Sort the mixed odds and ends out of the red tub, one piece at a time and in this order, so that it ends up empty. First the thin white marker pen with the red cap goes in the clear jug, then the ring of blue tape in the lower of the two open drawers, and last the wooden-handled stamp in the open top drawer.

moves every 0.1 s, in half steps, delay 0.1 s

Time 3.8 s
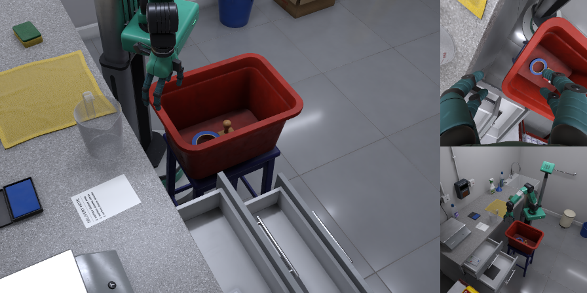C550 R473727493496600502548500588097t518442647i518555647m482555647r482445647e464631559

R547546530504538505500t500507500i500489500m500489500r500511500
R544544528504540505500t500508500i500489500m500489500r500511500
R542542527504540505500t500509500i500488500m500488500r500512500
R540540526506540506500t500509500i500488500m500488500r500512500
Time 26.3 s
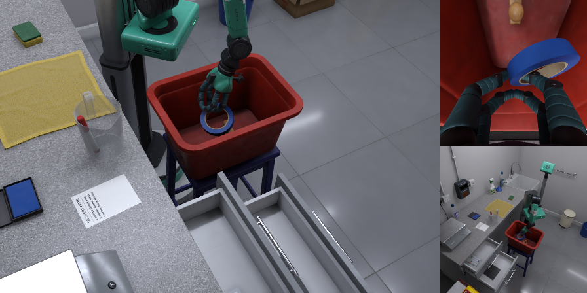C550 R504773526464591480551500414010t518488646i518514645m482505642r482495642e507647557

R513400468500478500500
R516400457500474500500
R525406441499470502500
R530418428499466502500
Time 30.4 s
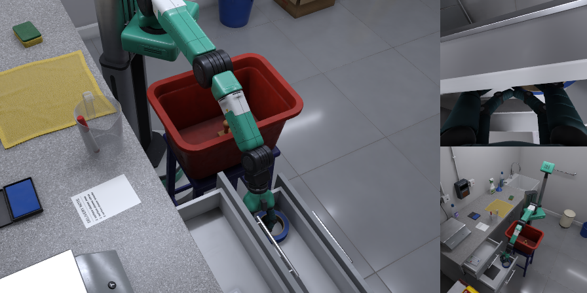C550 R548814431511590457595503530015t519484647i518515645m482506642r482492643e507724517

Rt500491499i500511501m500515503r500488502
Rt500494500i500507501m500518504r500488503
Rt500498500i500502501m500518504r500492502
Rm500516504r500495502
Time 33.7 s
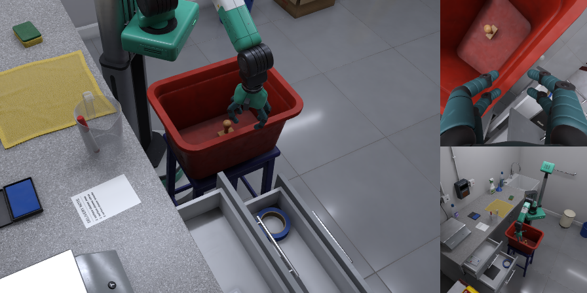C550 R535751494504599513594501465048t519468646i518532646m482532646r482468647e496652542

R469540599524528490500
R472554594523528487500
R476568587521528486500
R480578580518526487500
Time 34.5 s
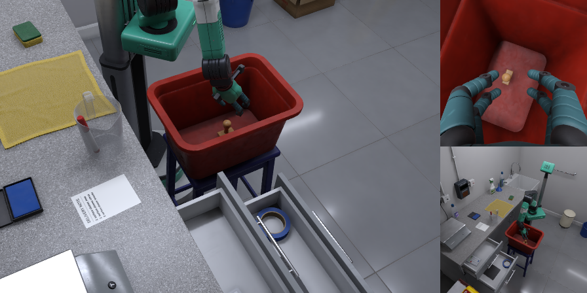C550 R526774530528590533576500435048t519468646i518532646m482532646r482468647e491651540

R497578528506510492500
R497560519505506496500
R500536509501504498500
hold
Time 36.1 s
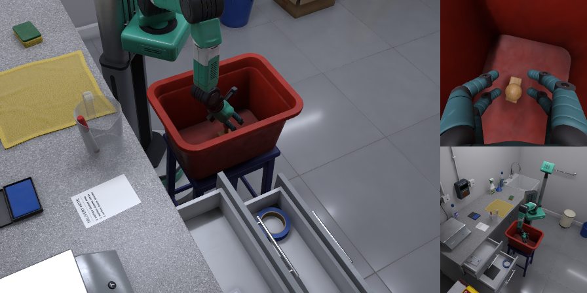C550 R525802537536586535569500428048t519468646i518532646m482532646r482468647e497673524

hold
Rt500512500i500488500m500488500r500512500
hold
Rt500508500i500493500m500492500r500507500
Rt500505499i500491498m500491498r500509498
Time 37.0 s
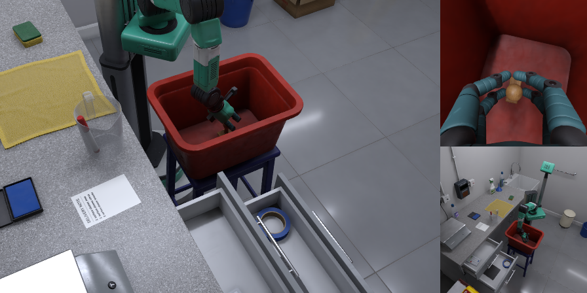C550 R525802537536586535569500428000t519491642i518504640m482521646r482480646e497673524

Ri500516507r500500501
hold
Rm500496499
Rr500503499
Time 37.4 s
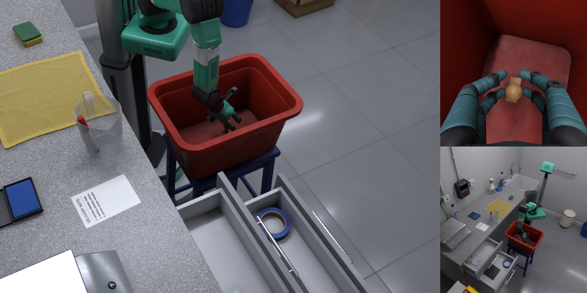C550 R525802537536586535569500428020t519481647i518518646m482522648r482478647e497673524

Rm500495498r500504499
R500496500i500501500
R497476496500502500500m500495498r500505499
R496450491500506500500m500494499
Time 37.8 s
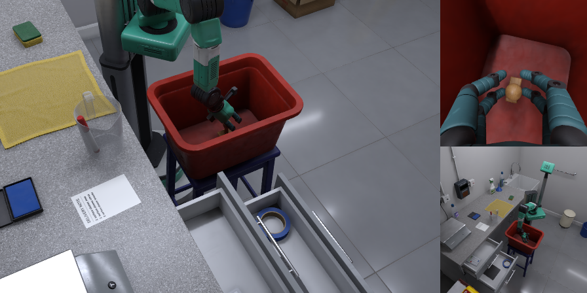C550 R525801537536586535569500428022t519481647i518519646m482521647r482478647e497673525

R491422479500512500500r500506498
R489404469500518500500m500494499
R484396457500522500500r500507498
R482400454503522499500m500493498r500507498
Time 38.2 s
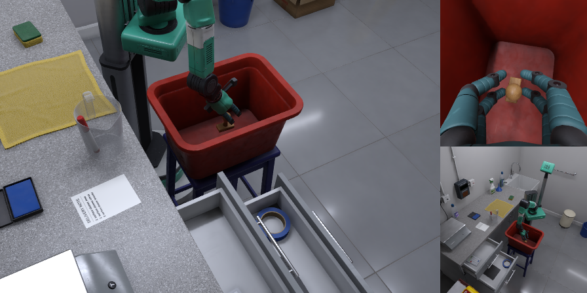C550 R523785532540586531562500422023t519481647i518519646m482521647r482478647e491661530

R485418456503520499500
R489438465500516500500r500508498
R494466481500510500500m500492497
R498486492
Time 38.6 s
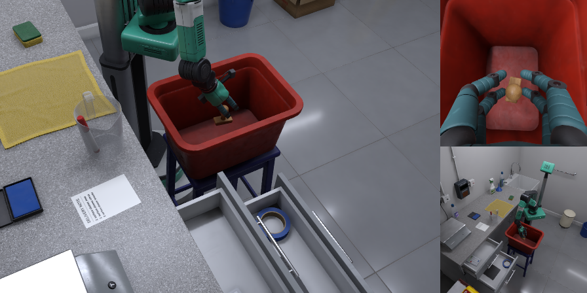C550 R521770524543586526552500414023t519481647i518519646m482521647r482479647e482649538

Rr500509498
Rm500492497r500509497
Rm500491497
Rr500510497
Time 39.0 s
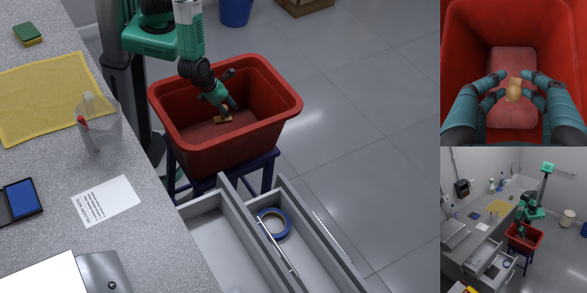C550 R521770524544586526551500414023t519481647i518519646m482521647r482479647e481648538

R498492495500502500500
R496478486500506500500m500490497
R490458472498514499500r500510497
R484440457498520499500
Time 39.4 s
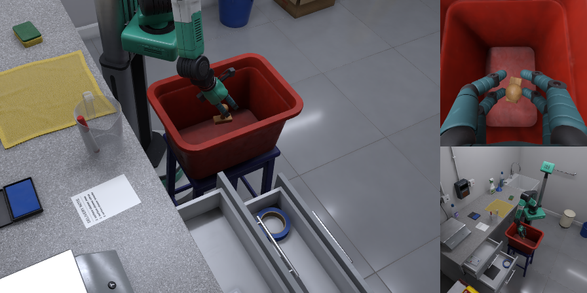C550 R520767522545586525549500413023t519481647i518519646m482521647r482479647e481647539

R483428443501526498500m500489497r500511497
R481422433501528498500
R482420424501532498500
R483422418501534498500
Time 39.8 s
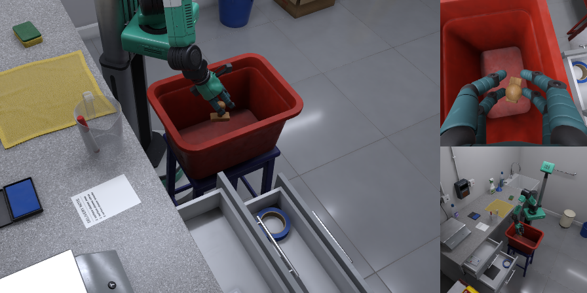C550 R517753510549585516532500405023t519481647i518519646m482521647r482479647e474641545

R486430413501534498500m500488497r500512496
R487438407500534500500
R489446403500536500500
R491454398498536499500
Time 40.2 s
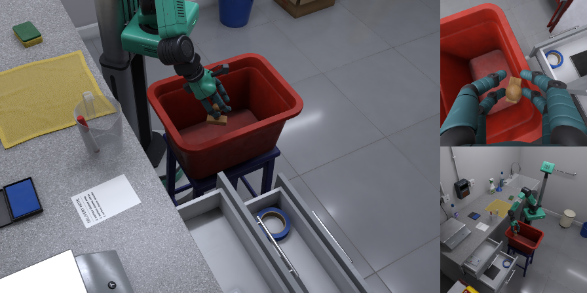C550 R514739492552585505510500400023t519481647i518519646m482521647r482479647e469638547

R495462395499536497500m500487496r500512496
R497470392499534497500
R500478391499534497500r500513496
R503486388498534499500
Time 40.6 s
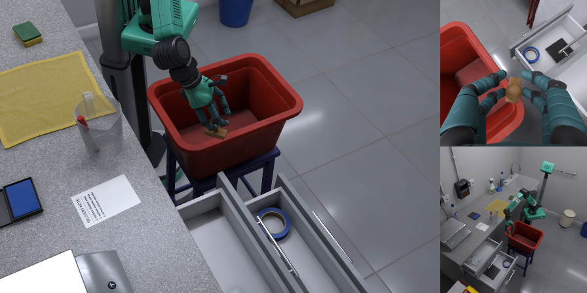C550 R513732471553585492486500401023t519481647i518519646m482521647r482479647e468642542

R503494388498534499500m500486496
R505500389498534499500
R504508386498534499500
R504514386498534499500m500486495r500514496
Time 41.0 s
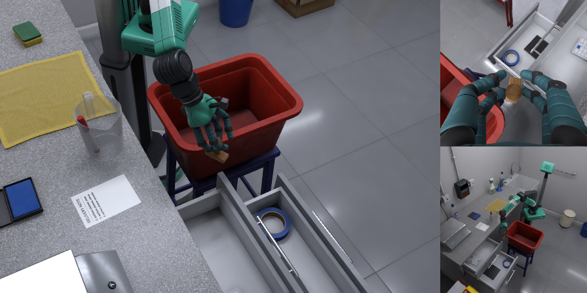C550 R514731448550584480463500407023t519481647i518519646m482521647r482479647e470651532

R502522390498534499500
R498532394498536499500m500485495
R493546403500536500500
R487560414501536503500r500515495
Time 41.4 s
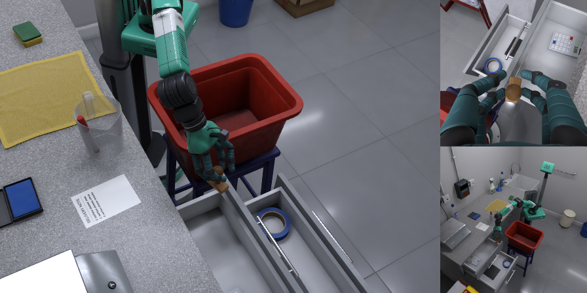C550 R514736426544584469442500418023t519481647i518519646m482520647r482479647e472666520

R485576431503532504500
R485588449503528504500m500485495
R486592467503520504500r500516495
R489588483503514504500
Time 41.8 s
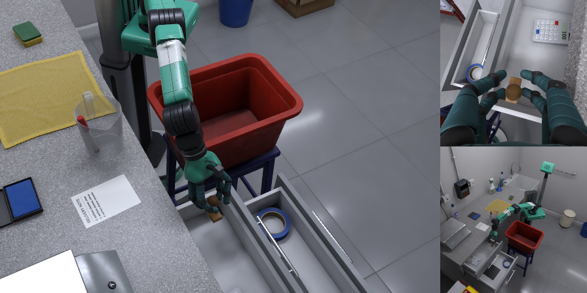C550 R510751413535586463427500432023t519481647i518519646m482520647r482479647e474685511

R495572493
R496556498
R498538499m500484494
R499524502r500516494
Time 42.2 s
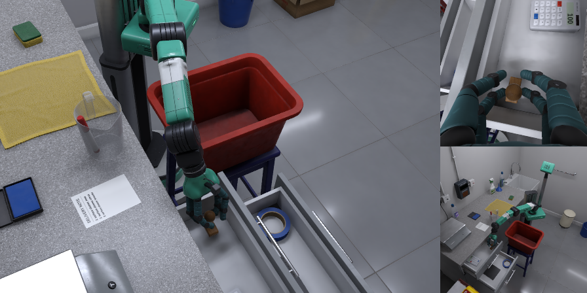C550 R509765412533587462424500435023t519481647i518519646m482520647r482479647e475694508

R500510500r500517494
hold
R500500500
Rm500484494
hold
Rt500494500i500506500m500489495r500512495
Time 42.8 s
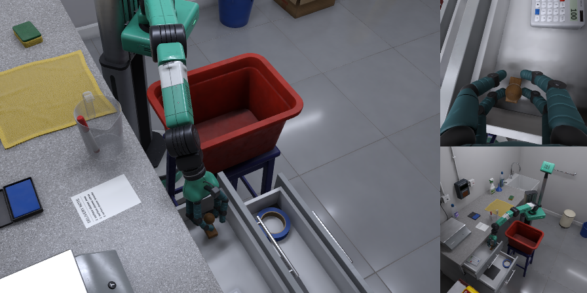C550 R509767412533587462424500435023t519481647i518519646m482520647r482479647e475695508

Rt500489500i500511500m500496496r500505496
Rm500497496r500504496
Ri500506500m500499497r500502497
Rm500500498r500500498
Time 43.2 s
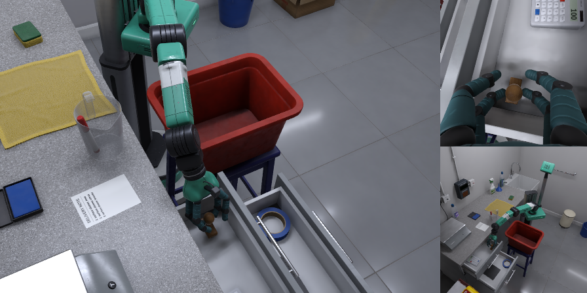C550 R509767412533587462424500435042t519471647i518529647m482522644r482479645e475695508

Rm500501500r500499500
Rm500502501r500497501
Rm500503501r500496501
Rm500505502r500494502
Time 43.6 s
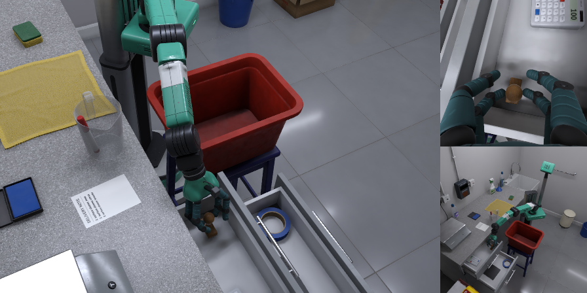C550 R509767412533587462424500435044t519470647i518530647m482524644r482477645e475695508

Rm500505502r500494502
Rm500504502
hold
hold
R500486500t500496500i500504500m500505500r500495500
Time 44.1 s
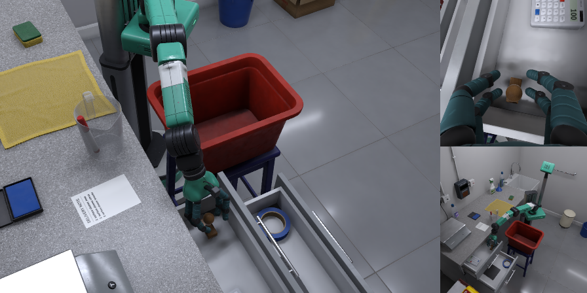C550 R509767412533587462424500435044t519470647i518530647m482529647r482471647e475695508

R501470503
R499446506
R496434512t500495500i500505500m500505500r500495500
R494418520t500490500i500510500m500510500r500490500
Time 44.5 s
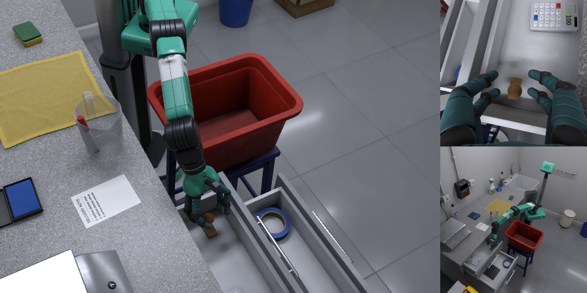C550 R509760413533587462424500435051t519466647i518533646m482534647r482466646e475691509

R493412530
R489406542m500506500r500494500
R487408550
R486410551
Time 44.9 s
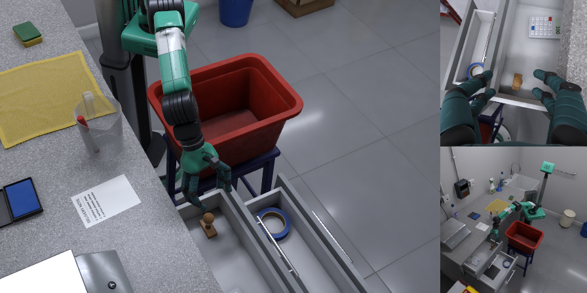C550 R507743419533587462424500435069t519457647i518542646m482542647r482458647e474676515

R488418548
R489438537
R493456526
R497478514
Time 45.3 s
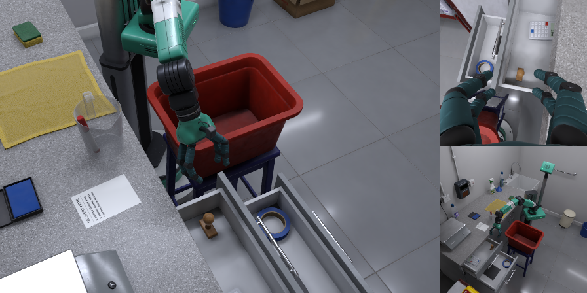C550 R505728428533587462424500435070t519457647i518543646m482543647r482457647e472660524

hold
R500500500
hold
hold
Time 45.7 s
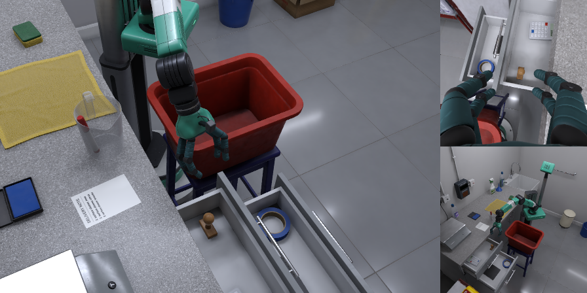C550 R505726429533587462424500435070t519457647i518543646m482543647r482457647e471658526

hold
hold
hold
hold
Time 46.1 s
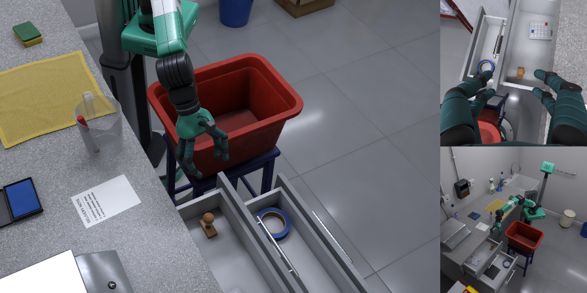C550 R505726429533587462424500435070t519457647i518543646m482543647r482457647e471658526

hold
hold
hold
hold
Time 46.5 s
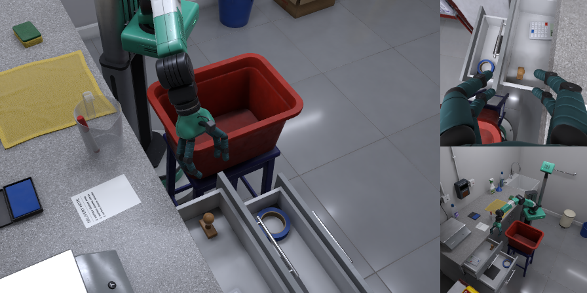C550 R505726429533587462424500435070t519457647i518543646m482543647r482457647e471658526

done
